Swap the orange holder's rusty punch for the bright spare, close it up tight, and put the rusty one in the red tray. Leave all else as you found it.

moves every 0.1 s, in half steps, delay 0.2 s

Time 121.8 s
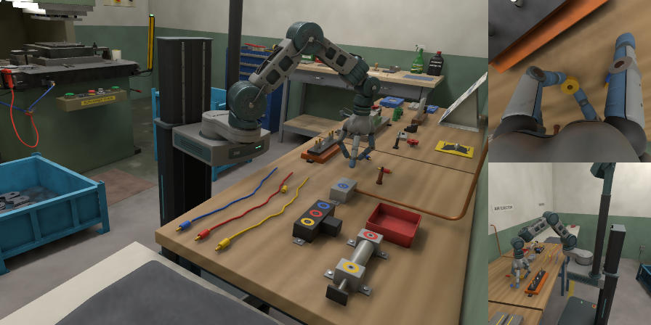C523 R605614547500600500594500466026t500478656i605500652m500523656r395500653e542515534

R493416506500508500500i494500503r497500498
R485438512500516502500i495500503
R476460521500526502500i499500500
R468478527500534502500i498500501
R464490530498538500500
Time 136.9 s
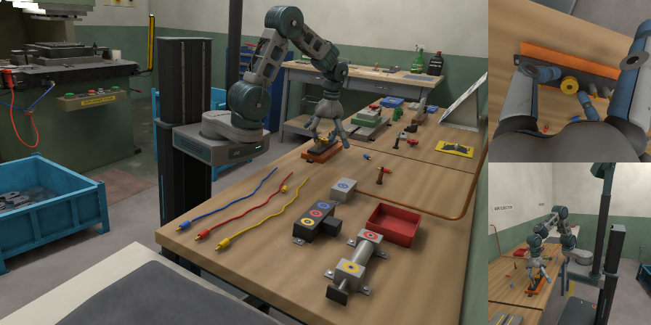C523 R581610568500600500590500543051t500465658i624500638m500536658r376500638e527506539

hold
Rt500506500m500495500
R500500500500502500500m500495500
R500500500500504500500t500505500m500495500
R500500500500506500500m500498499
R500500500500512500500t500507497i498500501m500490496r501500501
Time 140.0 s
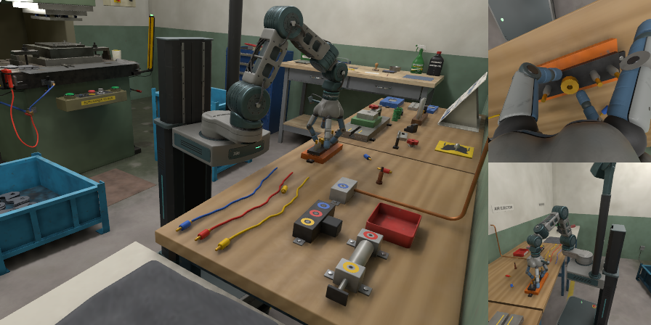C523 R581610568500600501600500504044t500469657i624500638m500531657r376500638e527506539

Rt500508501i500500499m500497501
R500500500500500500500t500501502i501500499m500499502r499500499
R500500500500514500500t500503501m500497501
R500500500500552500500t500504498m500494498
R500500500500590500500t500514494i495500504m500481491r505500504
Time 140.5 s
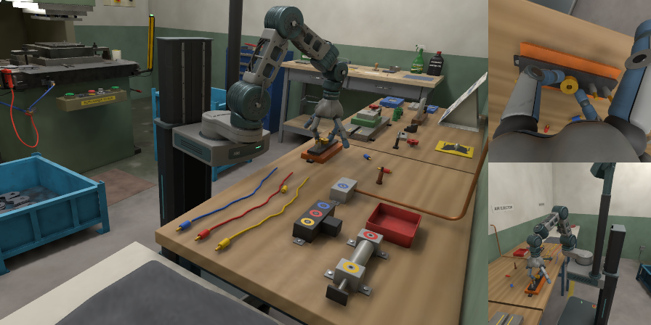C523 R581610568500600500591500541033t500474658i624500638m500527658r376500638e527506539

R500500500500610500500t500519490i493500506m500472484r507500506
R500500498500616500500t500516492m500476487e497504497
R500500498500616500500t500514493i493500505r507500505
R500498498500616500500i493500505m500477488r507500505
R500500498500616500500i493500505r507500505
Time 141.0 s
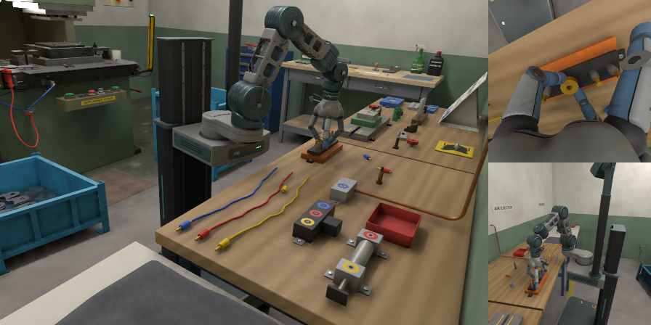C523 R581610568500600500591500458026t500479656i618500643m500523656r382500643e527507539

R498498499500616500500i493500505r507500505
R498498499500616500500i493500505r507500505
R498500499500608500500t500511495i495500503m500483491r505500503
R498498499500566500500t500504499i501500499m500494498r499500499
Rt500499500i505500497m500501500r495500497
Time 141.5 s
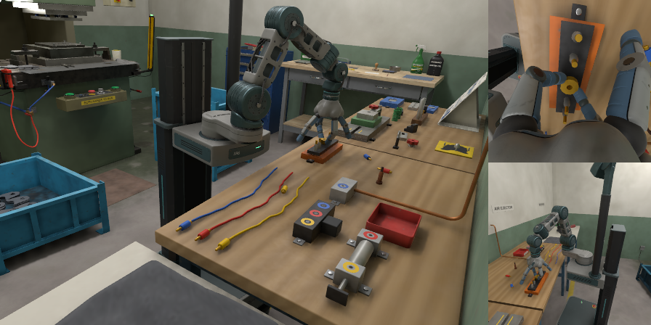C523 R581610568500600500510500400026t500479656i608500650m500523656r392500650e527506539

R498500500500500500500t500497500i505500497m500503500r495500497
R498500500500488500500t500495500m500505500
R498500500500450500500t500488500i507500495m500511500r493500495
R498500500500408500500i509500493r491500493
R500500498500388500500t500493501i510500492m500506501r490500492
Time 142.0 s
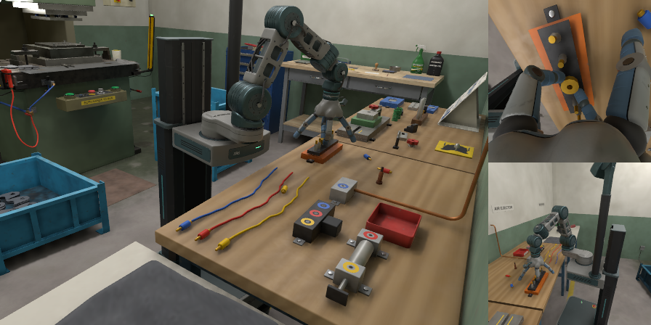C523 R581610568500600500497500400035t500474656i612500648m500527657r388500648e527506539

R500500498500384500500i507500494r493500494
R500500500500384500500
R500500500500384500500t500505500i503500497m500495500r497500498
R500500500500386500500
R500500500500386500500t500505500i501500499m500495500
